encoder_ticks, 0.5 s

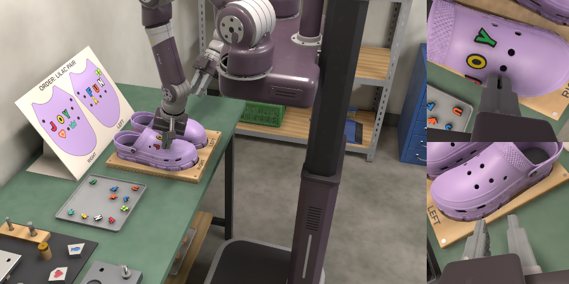R joints 34 44 71 70 -95 -44 -13, 327 -181 142, 28 65 -70, 94 -33 7, 24. L joints -18 45 61 89 -5 -32 -56, 322 94 107, 26 -13 -96, -95 -22 -23, 3. Torso joints 932. Base. Camera -174 1099 903, 26 -77 -58, -95 -31 -1
2434,2548,2856,2849,964,1542,1899,24,1847,2561,2741,3066,1989,1681,1413,3,932,0,0,2048

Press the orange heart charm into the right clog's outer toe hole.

2435,2550,2852,2849,959,1542,1906,24,1878,2611,2650,3047,1788,1815,1552,6,931,0,0,2048
